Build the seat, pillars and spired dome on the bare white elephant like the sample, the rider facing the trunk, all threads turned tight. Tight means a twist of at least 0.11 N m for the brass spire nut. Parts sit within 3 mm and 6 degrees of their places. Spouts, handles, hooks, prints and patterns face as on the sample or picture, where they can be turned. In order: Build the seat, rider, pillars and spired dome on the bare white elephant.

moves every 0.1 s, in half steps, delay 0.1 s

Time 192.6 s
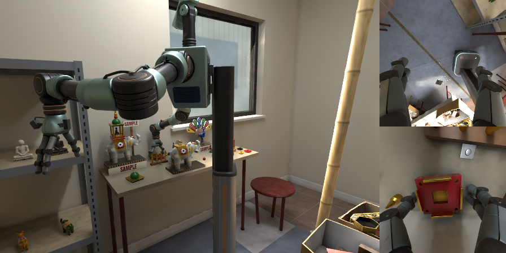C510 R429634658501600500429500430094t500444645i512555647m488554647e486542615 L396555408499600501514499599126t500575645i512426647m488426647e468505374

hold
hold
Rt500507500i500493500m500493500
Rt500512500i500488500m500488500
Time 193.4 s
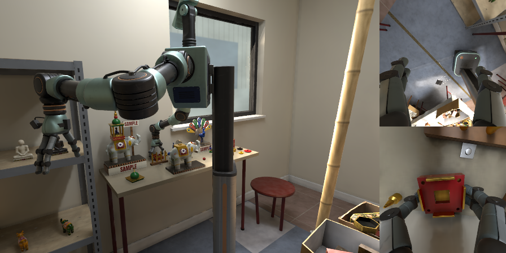C510 R428634658501600500429500429079t500450645i512546647m488546647e486542614 L396555408499600501514499599126t500575645i512426647m488426647e469505374

Rt500529496i500478498m500478498
Rt500526496m500478497
Rt500528495i500477497m500476497
Rt500527495
Rt500526496i500478497m500477497
Rt500525496i500479497
hold
R501494501t500524496m500478497
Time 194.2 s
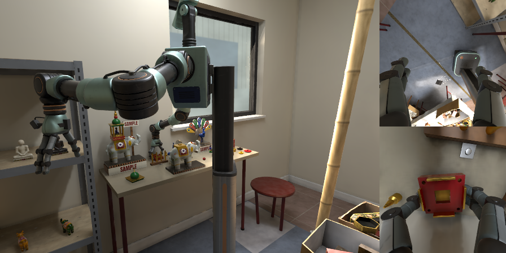C510 R428634658500600500429500429074t500454646i512545647m488545647e486542614 L396555408499600501514499599126t500575645i512426647m488426647e469505374

R501474501501502501500i500480498
R501454499504512504500i500481498m500479498
R507442493509530511500t500524497m500480498
R508436485512548516500
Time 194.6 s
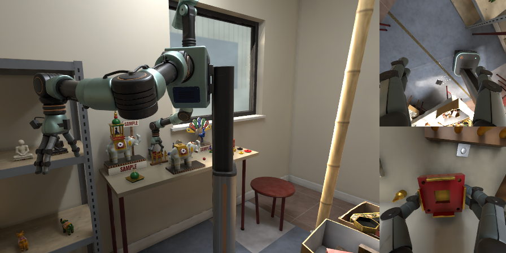C510 R428629658499600502427501432074t500454645i512545647m488545647e491542616 L396555408500600501514499599126t500575645i512426647m488426647e469505374

R509426478512562519500
R506420476508570521500
R506416476503576521500
R504412477497578519500
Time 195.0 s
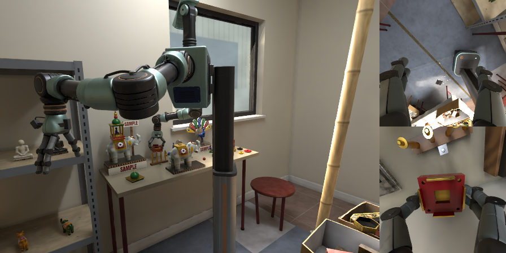C510 R430614654490599512407495465074t500454646i512545647m488545647e508538622 L397555408499600501514499599126t500575645i512426647m488426647e469505374

R504414477491580513500
R504414477485580508500
R506412478480580501500
R506414481477578496500
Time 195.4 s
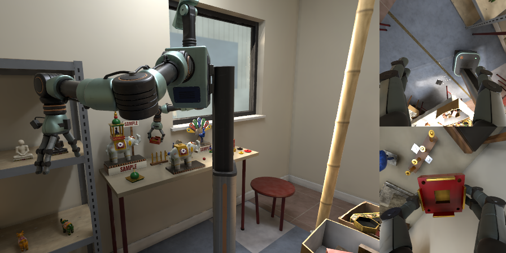C510 R430594649488598513405485527074t500454646i512545647m488545647e515524632 L396555408499600501514499599126t500575645i512426647m488426647e468506374

R503426484477568493500
R503438487481556491500
R504454490485540492500
R502470494490524494500
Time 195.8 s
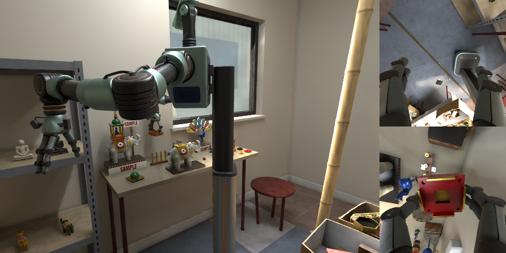C510 R431579646497600502426496567074t500454646i512545647m488545647e512513639 L396555408499600501514499599126t500575645i512426647m488426647e468505374

R503486497496512496500
R501496499499504499500
hold
R503502500
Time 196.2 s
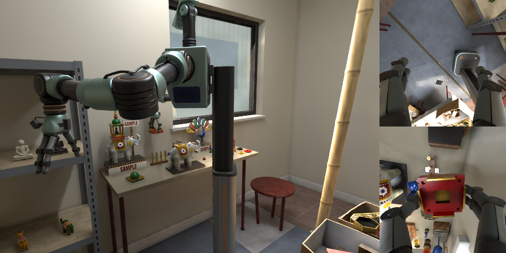C510 R431577645500600499431500573074t500454646i512545647m488545647e510512639 L396555408499600501514499599126t500575645i512426647m488426647e468505374

B500501500
B495505496
B487514489
B477524480
B468534473
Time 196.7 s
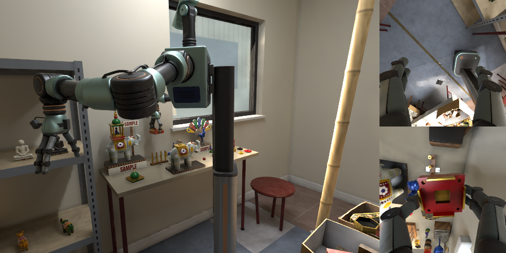C510 R434578645500600499432501573074t500454646i512545647m488545647e514512637 L396555408500600500515500599126t500575645i512426647m488426647e469505372

B461542468
B457547464
B455550462
B456548462
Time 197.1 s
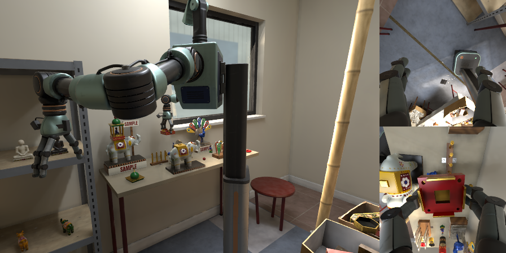C510 R459577632500600499438500579074t500454646i512545647m488545647e538511619 L401555400499600500523500597126t500575645i512426647m488426647e469504358

B459545465
B463540468
B471532475
B480522482
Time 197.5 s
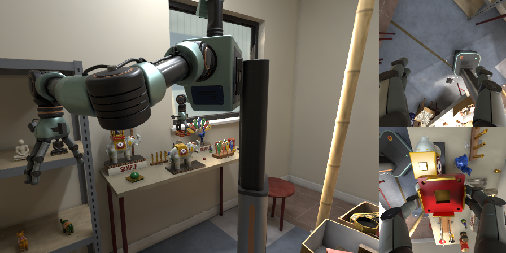C510 R487576615499600500447500585074t500454646i512545647m488545647e563512594 L405555389499600501533499594126t500575645i512426647m488426647e469506342

B488513489
hold
R498506508498500499500
hold
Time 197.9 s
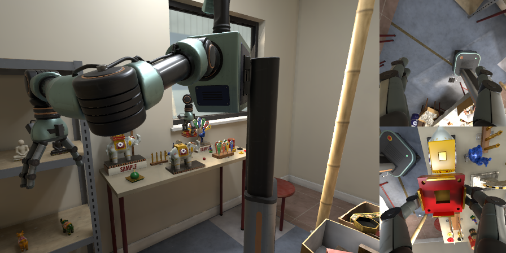C510 R495576608499600500450500587074t500454646i512545647m488545647e571512585 L406555386499600501537499593126t500575645i512426647m488426647e468506337

hold
hold
hold
hold
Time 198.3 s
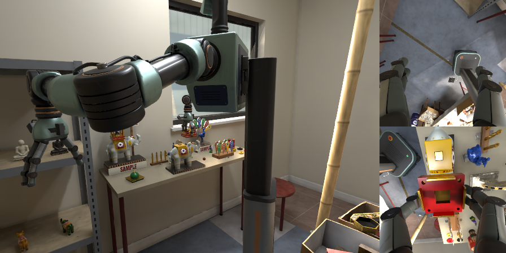C510 R495577610500600499450501587074t500454646i512545647m488545647e571512585 L405555388500600500536500593126t500575645i512426647m488426647e468505337

hold
hold
R500512500
R499518497500502500500
